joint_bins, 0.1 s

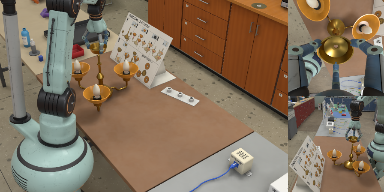R joints -31 8 100 -4 67 86, 378 222 293, 0 0 -100, 59 -81 0, 76, tips 0 -46 146, 40 22 146, -40 23 146. Torso joints 287. Base. Camera -629 -1047 1150, 59 56 -58, 69 -72 0

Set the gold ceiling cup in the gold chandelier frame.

128 128 129 128 127 128 110 128 128 128 128 128 128 128 128 128 128 128 128 128
